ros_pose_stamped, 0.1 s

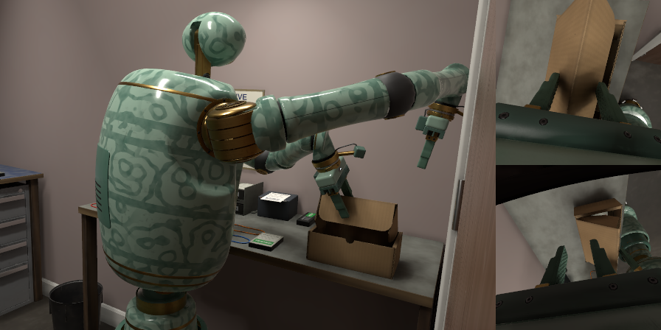R 622 -212 277, -13 16 -98, -78 -62 0, 36. L 451 -139 153, 49 -10 -87, -74 -58 -35, 57. Base. Camera -212 -918 410, 42 89 -16, 91 -42 5
right_pose: {position: {x: 0.6224, y: -0.2122, z: 0.2767}, orientation: {x: -0.896, y: 0.432, z: 0.093, w: 0.046}}
right_gripper: {position: 0.0360}
left_pose: {position: {x: 0.4509, y: -0.1387, z: 0.1528}, orientation: {x: -0.852, y: 0.455, z: -0.249, w: 0.075}}
left_gripper: {position: 0.0568}
base: {forward: 0.0000, left: 0.0000, turn_left: 0.000}

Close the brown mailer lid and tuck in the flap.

right_pose: {position: {x: 0.6229, y: -0.2122, z: 0.2763}, orientation: {x: -0.896, y: 0.431, z: 0.094, w: 0.047}}
left_pose: {position: {x: 0.4461, y: -0.1428, z: 0.1342}, orientation: {x: -0.838, y: 0.459, z: -0.269, w: 0.119}}
left_gripper: {position: 0.0561}
base: {forward: 0.0001, left: 0.0001, turn_left: 0.000}
